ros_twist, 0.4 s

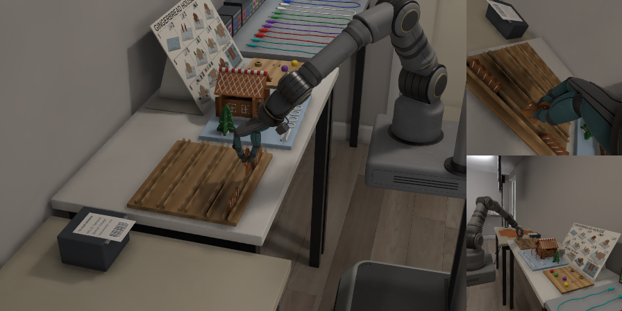R 447 355 922, 0 0 -100, 100 -1 0, 2, tips 13 32 105, 18 46 106, 4 47 105. Base. Camera 104 1679 1734, 24 -83 -51, -96 -26 -2

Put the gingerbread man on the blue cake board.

twist: {linear: {x: -0.059, y: -0.216, z: 0.064}, angular: {x: 0.00, y: -0.01, z: 0.02}}
gripper: {position: 0.000}
thumb: {thumb_x: 0.000, thumb_y: 0.000, thumb_z: 0.000}
index: {index_x: 0.000, index_y: 0.000, index_z: 0.000}
middle: {middle_x: 0.000, middle_y: 0.000, middle_z: 0.000}
cmd_vel: {linear: {x: 0.000, y: 0.000}, angular: {z: 0.000}}
